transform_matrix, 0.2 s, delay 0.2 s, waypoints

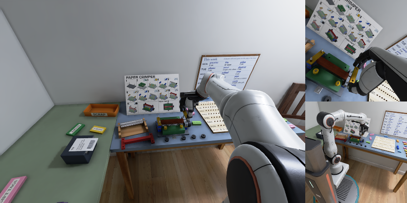R 574 -120 123, 0 1 -100, 100 -1 0, 66, tips 21 22 177, 34 109 178, 9 111 178, -14 58 82, -30 58 74. Base. Camera 30 146 577, 84 -9 -54, -11 -99 0
matrix: 0.011 1.000 0.004 0.574 1.000 -0.011 0.006 -0.120 0.006 0.004 -1.000 0.123; gripper: 0.066; thumb: 0.021 0.022 0.177; index: 0.034 0.109 0.178; middle: 0.009 0.111 0.178; ring: -0.014 0.058 0.082; little: -0.030 0.058 0.074
base: 0.000 0.000 0.000

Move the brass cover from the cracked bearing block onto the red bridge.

matrix: -0.002 1.000 -0.005 0.555 1.000 0.002 0.006 -0.052 0.006 -0.005 -1.000 0.151; gripper: 0.051; thumb: 0.022 0.035 0.175; index: 0.033 0.103 0.177; middle: 0.009 0.103 0.176; ring: -0.015 0.060 0.080; little: -0.030 0.059 0.072
